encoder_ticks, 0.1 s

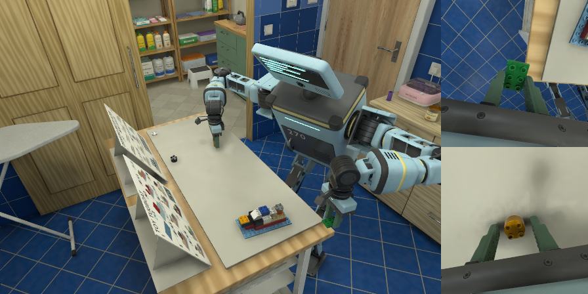R joints 112 100 -87 141 -93 87 -105, 295 -410 871, 0 0 -100, -56 -83 1, 51. L joints 146 60 -107 110 -76 91 21, 476 315 979, 1 0 -100, -47 -89 0, 31. Torso joints 364. Base. Camera 1185 543 1764, -57 -59 -58, -69 72 -5
3326,3187,1062,3647,995,3033,851,51,3715,2727,831,3298,1183,3083,2283,31,364,0,0,2048

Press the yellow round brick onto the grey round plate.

3327,3187,1064,3647,997,3035,851,11,3715,2727,831,3298,1183,3083,2283,0,364,0,0,2048
